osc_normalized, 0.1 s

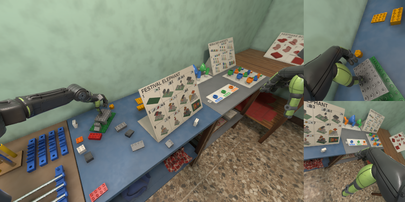R 453 -307 355, -1 0 -100, 100 1 -1, 96, tips 15 -12 123, 21 106 124, 4 106 125, -13 107 122, -28 104 102. L 601 409 64, -1 0 -100, -100 6 1, 40, tips 16 -20 126, 24 -74 125, 6 -74 125, -10 -40 66, -22 -39 60. Base. Camera 107 15 596, 75 13 -65, 17 -99 0

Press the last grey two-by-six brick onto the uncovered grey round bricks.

[-0.004, -0.002, 0.001, 0.000, 0.000, 0.000, -1.00, 0.000, 0.000, 0.000, 0.000, 0.000, 0.000, 0.000, 0.000, 0.000, 0.000, 0.000, 0.000, 0.000, 0.000, 0.000, -0.006, -0.002, 0.005, 0.000, 0.000, 0.000, 0.16, -0.004, 0.006, -0.007, 0.000, 0.000, 0.000, 0.000, 0.000, 0.000, 0.000, 0.000, 0.000, 0.000, 0.000, 0.000, 0.000, 0.000, 0.000]
